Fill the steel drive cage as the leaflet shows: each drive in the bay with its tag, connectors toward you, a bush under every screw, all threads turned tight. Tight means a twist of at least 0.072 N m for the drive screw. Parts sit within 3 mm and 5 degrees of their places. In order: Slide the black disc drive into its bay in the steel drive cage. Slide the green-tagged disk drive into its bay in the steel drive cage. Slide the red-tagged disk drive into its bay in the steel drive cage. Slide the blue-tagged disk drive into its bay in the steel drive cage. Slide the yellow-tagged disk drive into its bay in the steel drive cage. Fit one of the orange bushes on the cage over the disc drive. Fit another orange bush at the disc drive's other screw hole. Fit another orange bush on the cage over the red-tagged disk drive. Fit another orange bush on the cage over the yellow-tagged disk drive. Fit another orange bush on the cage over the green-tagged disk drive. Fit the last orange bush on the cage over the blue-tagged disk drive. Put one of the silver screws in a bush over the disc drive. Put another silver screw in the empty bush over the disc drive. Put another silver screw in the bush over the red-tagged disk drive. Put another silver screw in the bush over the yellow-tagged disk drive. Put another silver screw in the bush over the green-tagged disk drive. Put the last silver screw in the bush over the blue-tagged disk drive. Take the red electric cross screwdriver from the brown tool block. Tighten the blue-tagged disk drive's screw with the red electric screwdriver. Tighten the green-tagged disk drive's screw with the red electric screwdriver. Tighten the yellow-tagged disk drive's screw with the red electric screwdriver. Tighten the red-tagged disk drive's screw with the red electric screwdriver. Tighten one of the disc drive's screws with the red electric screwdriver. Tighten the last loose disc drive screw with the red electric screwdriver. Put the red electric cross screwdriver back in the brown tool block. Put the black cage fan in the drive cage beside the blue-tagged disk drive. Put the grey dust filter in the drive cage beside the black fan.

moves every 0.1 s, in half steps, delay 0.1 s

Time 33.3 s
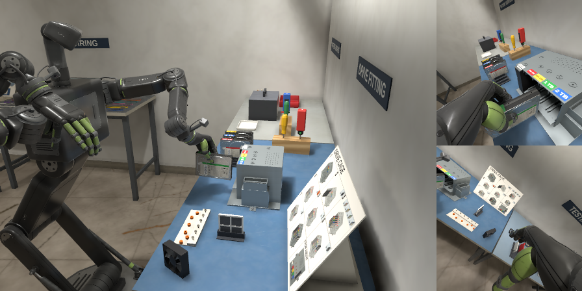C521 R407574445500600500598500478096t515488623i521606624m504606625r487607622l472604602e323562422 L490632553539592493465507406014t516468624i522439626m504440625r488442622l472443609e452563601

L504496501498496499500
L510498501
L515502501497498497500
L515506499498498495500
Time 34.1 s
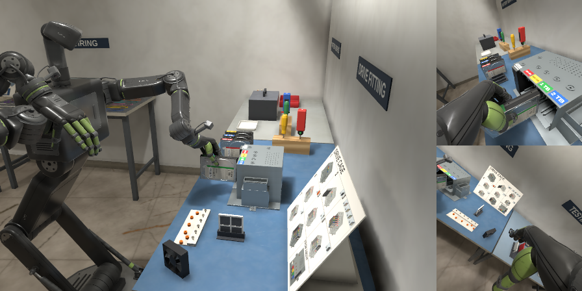C521 R407574445500600500598500478096t515488623i521606624m504606625r487607622l472604602e323562421 L495636552542591492468507405014t516468624i522439626m504440625r488442622l472443609e453565599

L513498498
L520496498
hold
L502496501
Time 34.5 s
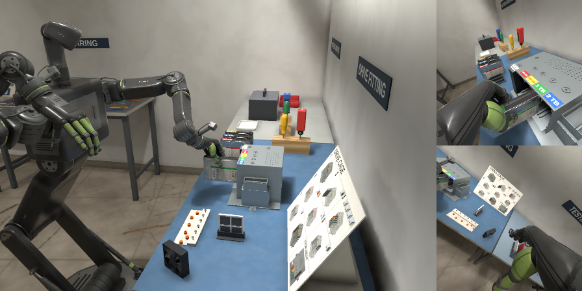C521 R407574445500600500597500478096t515488623i521606624m504606625r487607622l472604602e323562421 L499636551542590493468507405014t516468624i522439626m504440625r488442622l472443609e453566598

hold
hold
L506496500499502497500
L515498499498502495500
L522498497
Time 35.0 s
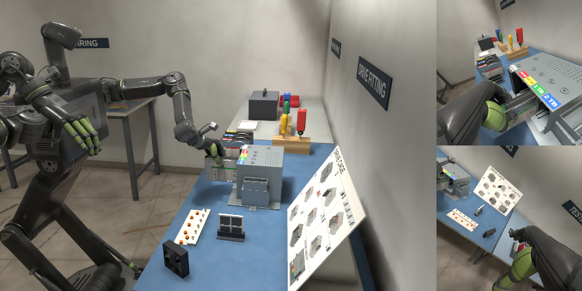C521 R407574445500600500598500478096t515488623i521606624m504606625r487607622l472604602e323562422 L500636551543590492468507406014t516468624i522438626m504440625r488442622l472444609e453566598

L525496496
L525494496
L520496497501500498500
L511496500
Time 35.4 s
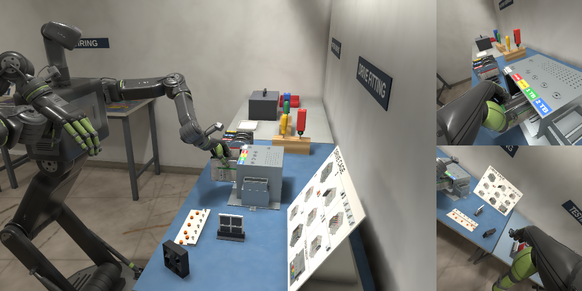C521 R407574445500600500598500478096t515488623i521606624m504606625r487607622l472604602e323562422 L506636550544590492468507406014t516468624i522438626m504440625r488442622l472444609e453567596

Lt499468486i498520492m501508497
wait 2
L497498501t499483495i500511497m500504499r500502499
Lt501500500i501500500m499500500r500501500l501500500
Lt500502500i501498500m500498500r500498500l500498500
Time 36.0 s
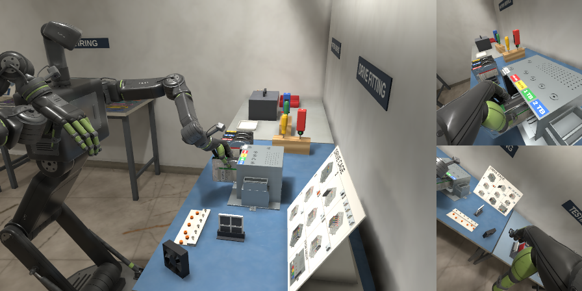C521 R407574445500600500597500478096t515488623i521606624m504606625r487607622l472604602e323562422 L507636550545589492468507406015t515469624i521438626m504440626r487442622l472444609e452568595

Lt500504500i500496500m500496500r500496500l501497500
Lt500508499i500491499m500490499r500488500l500489500
L499498504t500507500i500491500r500489500l500490500
L499498504t500504500i500496500m500495500l500491500
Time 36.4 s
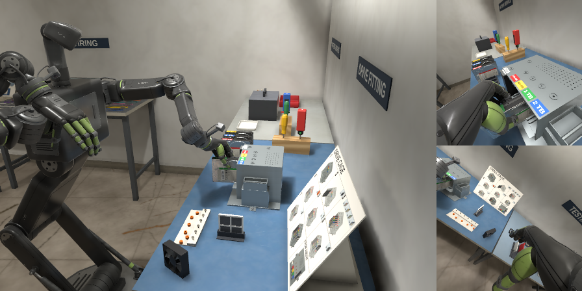C521 R407574445500600500598500478096t515488623i521606624m504606625r487607622l472604602e323562421 L507636549544589492468507406028t516475624i521431625m503433625r487434622l473437609e452568595

Ll500493500
L488498504498498499500l500495500
L472498507497496501500
L453498513496494501500
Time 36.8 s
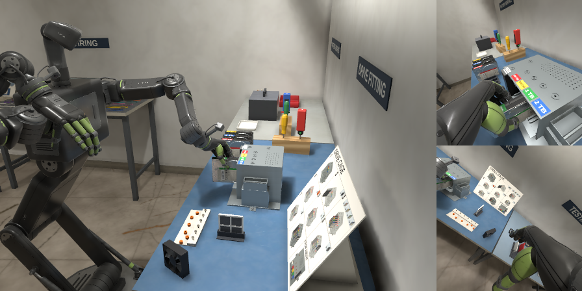C521 R407574445500600500597500478096t515488623i521606624m504606625r487607622l472604602e323562421 L505636550545589492469507405033t515477624i521429626m504430625r487429622l473428609e452568595

L435498517496492501500
L423496520495490502500
L419496520495490502500e500490519
L429506509495492502500e499492502
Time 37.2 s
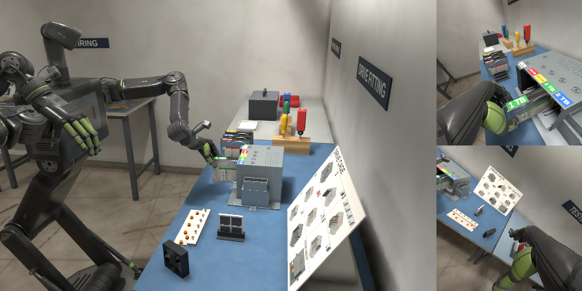C521 R407574445500600500598500478096t515488623i521606624m504606625r487607622l472604602e323562422 L488636554544589491475503403033t515477624i521429626m504430625r487429622l473427609e453566601

L450518487497494503500e500504477
L480522474
L510516476
L533508484
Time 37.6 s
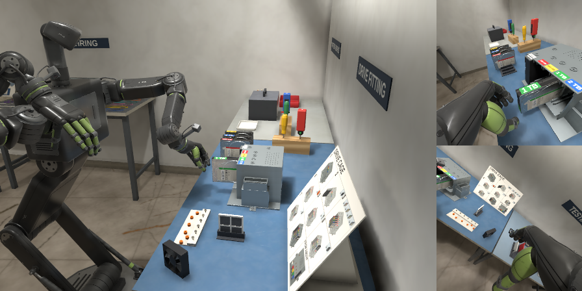C521 R406574445500600500597500478096t515488623i521606624m504606625r487607622l472604602e323562421 L482640550543590491478501402033t515477624i521429626m504430625r487429622l473427609e453567597

L546502491498500499500
L554498491
L557498488
L557498488
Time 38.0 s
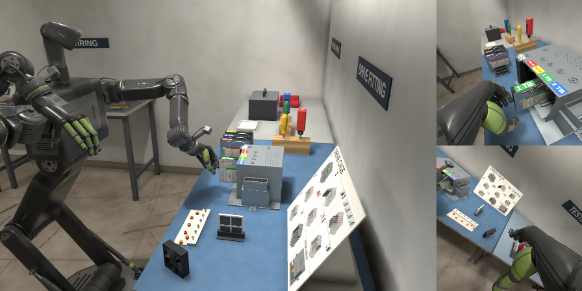C521 R406574445500600500598500478096t515488623i521606624m504606625r487607622l472604602e323562421 L493640547543590491478501402033t515477624i521429626m504430625r487429622l473427609e452568594

L557498488
L548496491
L534496495
L522498499
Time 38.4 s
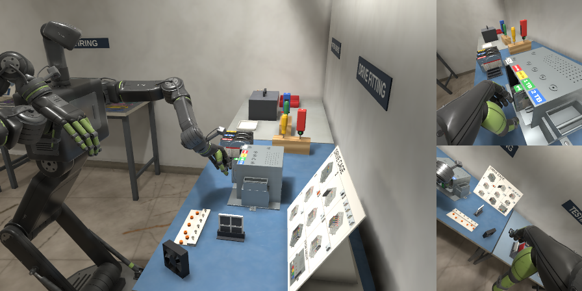C521 R407574445500600500598500478096t515488623i521606624m504606625r487607622l472604602e323562421 L504640544543590491478501402033t515477624i521429626m504430625r487429622l473427609e452570589

L517498500
L513498498i500500499
hold
Li501500500
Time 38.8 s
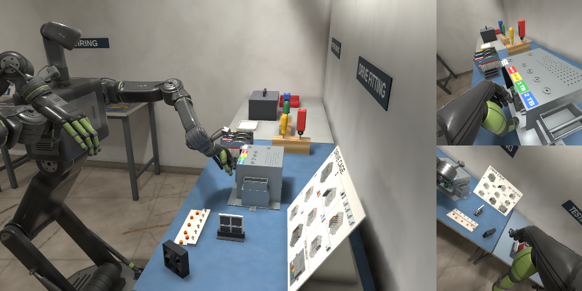C521 R406574445500600500598500478096t515488623i521606624m504606625r487607622l472604602e323562421 L508641544543590491478501402032t515477624i520430625m504430625r487429622l473427609e451571587

L501498503
hold
L492496504
L476490508i502500500
L465484526i501499500m500499500r500499500l500499500
